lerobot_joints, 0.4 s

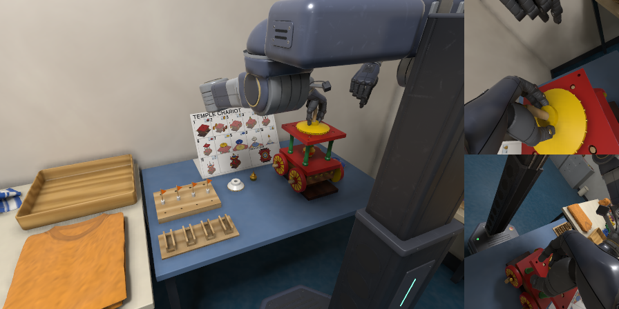R joints 79 92 -86 94 129 -102 -99, 334 -320 323, 0 0 -100, -50 86 0, 14, tips 15 26 124, 15 68 125, 7 43 74, -10 40 66, -22 39 59. L joints 2 73 -81 86 67 -59 7, 414 -174 247, 2 -2 -100, -26 96 -2, 32, tips 15 -17 125, 24 -64 125, 7 -64 126, -10 -42 56, -22 -42 51. Torso joints 659. Base. Camera -343 458 625, 82 -30 -49, -35 -94 -2
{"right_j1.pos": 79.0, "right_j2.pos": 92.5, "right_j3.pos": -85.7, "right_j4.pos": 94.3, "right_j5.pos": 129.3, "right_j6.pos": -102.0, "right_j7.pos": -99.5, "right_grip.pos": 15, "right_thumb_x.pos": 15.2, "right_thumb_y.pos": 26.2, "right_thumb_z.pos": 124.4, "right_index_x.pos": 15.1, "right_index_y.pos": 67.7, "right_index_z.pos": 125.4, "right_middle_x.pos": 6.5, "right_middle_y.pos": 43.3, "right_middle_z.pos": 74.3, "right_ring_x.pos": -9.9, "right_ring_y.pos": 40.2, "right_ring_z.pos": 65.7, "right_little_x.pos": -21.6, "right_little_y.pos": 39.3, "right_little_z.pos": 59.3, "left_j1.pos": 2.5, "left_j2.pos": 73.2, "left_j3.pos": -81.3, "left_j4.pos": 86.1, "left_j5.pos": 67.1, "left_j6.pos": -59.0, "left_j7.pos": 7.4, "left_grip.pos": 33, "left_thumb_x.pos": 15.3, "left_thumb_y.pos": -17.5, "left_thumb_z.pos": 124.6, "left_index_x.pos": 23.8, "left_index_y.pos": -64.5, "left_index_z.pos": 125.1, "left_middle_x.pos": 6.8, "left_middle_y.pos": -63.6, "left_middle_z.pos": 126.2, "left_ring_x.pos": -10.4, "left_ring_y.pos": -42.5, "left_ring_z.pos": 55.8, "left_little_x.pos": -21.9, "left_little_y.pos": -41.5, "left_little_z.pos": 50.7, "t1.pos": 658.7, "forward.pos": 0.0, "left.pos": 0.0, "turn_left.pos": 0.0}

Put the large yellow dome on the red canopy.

{"right_j1.pos": 79.0, "right_j2.pos": 92.4, "right_j3.pos": -85.7, "right_j4.pos": 94.1, "right_j5.pos": 129.2, "right_j6.pos": -102.0, "right_j7.pos": -99.5, "right_grip.pos": 24, "right_thumb_x.pos": 14.7, "right_thumb_y.pos": 16.7, "right_thumb_z.pos": 125.9, "right_index_x.pos": 15.6, "right_index_y.pos": 78.2, "right_index_z.pos": 126.9, "right_middle_x.pos": 5.5, "right_middle_y.pos": 45.4, "right_middle_z.pos": 86.8, "right_ring_x.pos": -9.9, "right_ring_y.pos": 40.2, "right_ring_z.pos": 65.8, "right_little_x.pos": -21.3, "right_little_y.pos": 39.2, "right_little_z.pos": 58.9, "left_j1.pos": 2.3, "left_j2.pos": 72.8, "left_j3.pos": -81.6, "left_j4.pos": 85.7, "left_j5.pos": 66.7, "left_j6.pos": -58.6, "left_j7.pos": 7.3, "left_grip.pos": 17, "left_thumb_x.pos": 15.3, "left_thumb_y.pos": -41.3, "left_thumb_z.pos": 119.6, "left_index_x.pos": 22.0, "left_index_y.pos": -54.8, "left_index_z.pos": 122.2, "left_middle_x.pos": 6.1, "left_middle_y.pos": -50.7, "left_middle_z.pos": 121.1, "left_ring_x.pos": -10.6, "left_ring_y.pos": -42.8, "left_ring_z.pos": 55.7, "left_little_x.pos": -21.4, "left_little_y.pos": -41.1, "left_little_z.pos": 51.2, "t1.pos": 658.6, "forward.pos": 0.0, "left.pos": 0.0, "turn_left.pos": 0.0}
